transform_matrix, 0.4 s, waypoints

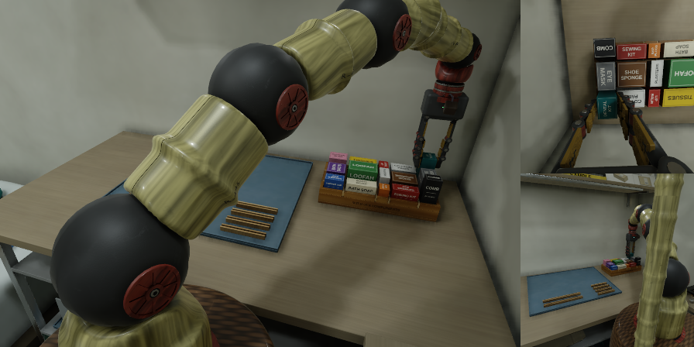R 642 -541 114, 0 0 -100, 19 98 0, 40. Base. Camera -209 -159 515, 87 7 -49, 9 -100 1
matrix: -0.982 0.188 -0.004 0.642 0.188 0.982 0.003 -0.541 0.004 0.002 -1.000 0.114; gripper: 0.040
base: 0.000 0.000 0.000

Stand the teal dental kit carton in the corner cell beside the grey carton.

matrix: -0.982 0.188 -0.002 0.641 0.188 0.982 0.003 -0.541 0.003 0.003 -1.000 0.114; gripper: 0.051
